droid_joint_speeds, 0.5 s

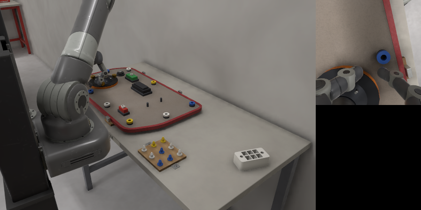R joints -40 47 38 87 -52 73 -100, 313 547 934, -1 -6 -100, -97 24 -1, 25, tips 0 -22 174, 30 124 157, 0 26 178, -30 123 159. Torso joints 762. Base. Camera -53 -757 1516, 43 76 -48, 86 -50 -2

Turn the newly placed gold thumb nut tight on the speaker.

[0.00, -0.03, 0.01, 0.00, 0.01, 0.04, -0.02, 0.73, 0.000, -0.014, 0.001, 0.000, 0.000, 0.000, 0.000, 0.002, -0.002, 0.000, 0.000, 0.000, 0.000, 0.000, 0.000, -0.002]
